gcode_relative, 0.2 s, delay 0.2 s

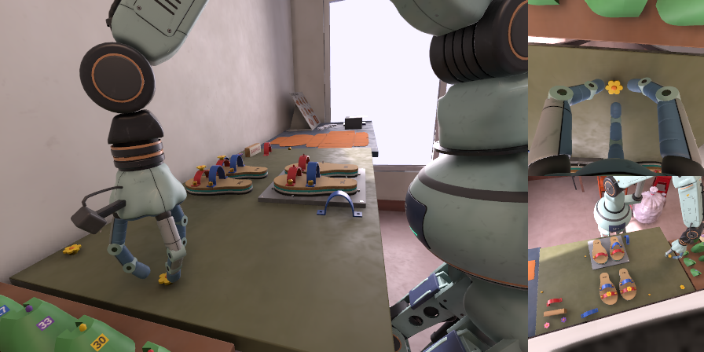R 425 308 31, 0 0 -100, 89 -46 0, 39, tips 0 -28 146, 24 14 147, -24 14 147. Base. Camera 161 571 254, 33 -90 -29, -94 -32 -8

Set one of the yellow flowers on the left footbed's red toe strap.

G91 G1 X0.2 Y-0.2 Z-3.4 A0.0 B0.0 C0.0 S39.2
